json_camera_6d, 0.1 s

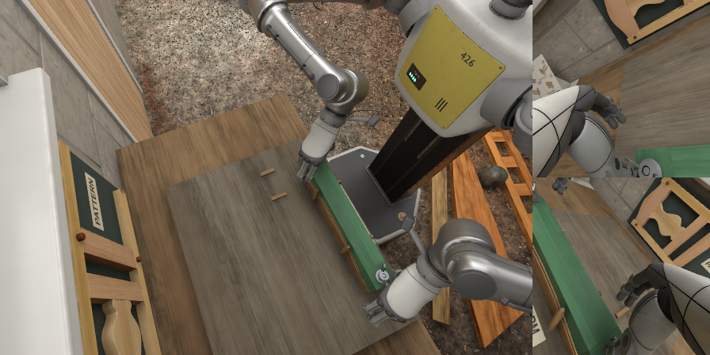R 134 -28 772, 1 42 91, -61 72 -33, 62, tips 12 12 134, 25 91 136, 7 91 136, -11 43 71. L 258 267 632, 1 42 91, 66 -68 31, 62, tips 12 -13 134, 26 -91 136, 7 -91 135, -11 -44 71. Base. Camera 835, -1 -43 -90
{"right": {"position": [0.134, -0.028, 0.772], "rotation": [0.794, 0.548, -0.262, -0.608, 0.722, -0.332], "gripper": 0.062, "thumb": [0.012, 0.012, 0.134], "index": [0.025, 0.091, 0.136], "middle": [0.007, 0.091, 0.136], "ring": [-0.011, 0.043, 0.071]}, "left": {"position": [0.258, 0.267, 0.632], "rotation": [-0.748, -0.597, 0.289, 0.664, -0.681, 0.310], "gripper": 0.062, "thumb": [0.012, -0.013, 0.134], "index": [0.026, -0.091, 0.136], "middle": [0.007, -0.091, 0.135], "ring": [-0.011, -0.044, 0.071]}, "base": [0.000, 0.000, 0.000]}

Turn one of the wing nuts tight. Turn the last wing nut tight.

{"right": {"position": [0.137, -0.033, 0.772], "rotation": [0.795, 0.547, -0.261, -0.606, 0.721, -0.335], "gripper": 0.068, "thumb": [0.012, 0.013, 0.134], "index": [0.026, 0.099, 0.135], "middle": [0.007, 0.099, 0.135], "ring": [-0.011, 0.044, 0.071]}, "left": {"position": [0.263, 0.265, 0.631], "rotation": [-0.751, -0.594, 0.286, 0.660, -0.682, 0.315], "gripper": 0.067, "thumb": [0.012, -0.014, 0.134], "index": [0.026, -0.099, 0.135], "middle": [0.007, -0.099, 0.135], "ring": [-0.011, -0.044, 0.071]}, "base": [0.000, 0.000, 0.000]}
